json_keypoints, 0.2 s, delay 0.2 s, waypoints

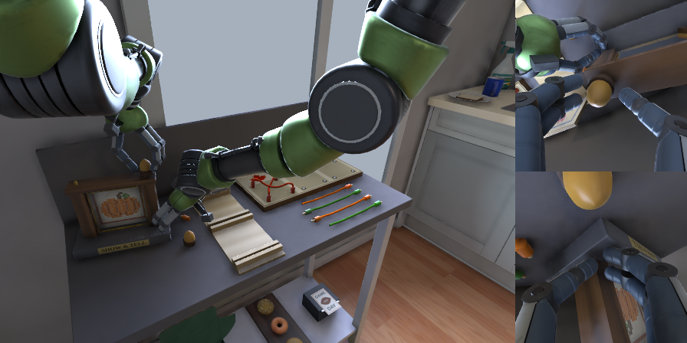R 586 13 47, 39 49 -78, -61 77 18, 6, tips 0 -12 145, 12 11 146, -12 11 146. L 629 28 195, -10 -14 -99, 60 78 -17, 39, tips 0 29 145, 12 -27 147, -12 -28 146. Base. Camera -40 125 518, 75 -46 -48, -52 -85 1
{"right": {"points": [539.0, -45.1, 140.4, 593.6, 3.1, 44.2, 577.8, 23.2, 48.9], "thumb": [0.0, -12.3, 145.1], "index": [11.5, 10.9, 146.4], "middle": [-11.5, 10.6, 146.2]}, "left": {"points": [640.9, 44.1, 313.7, 646.6, 50.8, 190.4, 610.9, 4.8, 200.4], "thumb": [0.0, 28.6, 145.3], "index": [11.5, -27.5, 146.5], "middle": [-11.5, -27.6, 146.1]}, "base": [0.0, 0.0, 0.000]}

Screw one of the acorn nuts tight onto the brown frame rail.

{"right": {"points": [536.3, -44.0, 133.4, 592.0, 0.9, 35.8, 574.1, 24.3, 41.0], "thumb": [0.0, -12.5, 145.2], "index": [11.5, 17.7, 150.4], "middle": [-11.5, 11.0, 146.2]}, "left": {"points": [618.7, 46.0, 313.4, 614.2, 55.5, 190.2, 640.4, 2.9, 199.6], "thumb": [0.0, 29.0, 145.3], "index": [11.5, -28.0, 146.5], "middle": [-11.5, -27.8, 146.0]}, "base": [0.0, -0.3, 0.000]}
